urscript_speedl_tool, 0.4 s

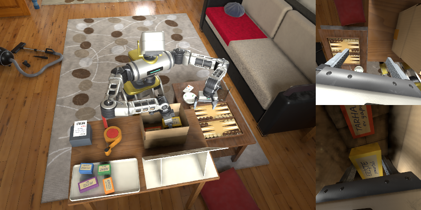R 120 1099 788, 27 96 5, -18 0 98, 69. L 336 1039 877, 0 100 0, -100 0 1, 109. Base. Camera 1215, 3 76 65, 100 -4 0

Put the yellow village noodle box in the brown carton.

speedl(in_tool([0.047, 0.001, 0.168, 0.00, 0.00, 0.00]), a=5) # right
rq_move(108) # right
speedl(in_tool([0.000, 0.000, 0.000, 0.00, 0.00, 0.00]), a=5) # left
rq_move(2) # left
set_base([0.000, 0.000, 0.000])
